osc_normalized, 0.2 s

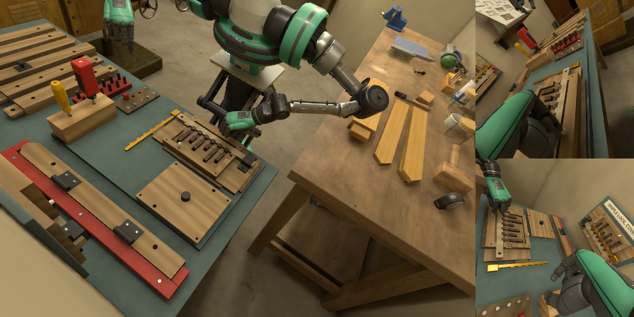R 417 -207 1070, 0 1 -100, 64 77 1, 9, tips 15 30 124, 16 64 126, 6 43 74, -10 40 66, -22 39 59. L 337 155 879, 8 -12 -99, -50 86 -15, 0, tips 21 -43 80, 18 -43 123, 6 -43 74, -10 -40 66, -23 -39 60. Base. Camera 907 410 1515, -61 -20 -77, -54 82 21

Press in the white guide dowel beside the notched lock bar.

[0.000, 0.000, 0.000, 0.000, 0.000, 0.000, 0.82, 0.000, 0.000, 0.000, 0.000, 0.000, 0.000, 0.000, 0.000, 0.000, 0.000, 0.000, 0.000, 0.000, 0.000, 0.000, -0.001, 0.000, -0.012, 0.000, 0.000, 0.000, 1.00, 0.000, 0.000, 0.000, 0.000, 0.000, 0.000, 0.000, 0.000, 0.000, 0.000, 0.000, 0.000, 0.000, 0.000, 0.000, 0.000, 0.000, 0.000]
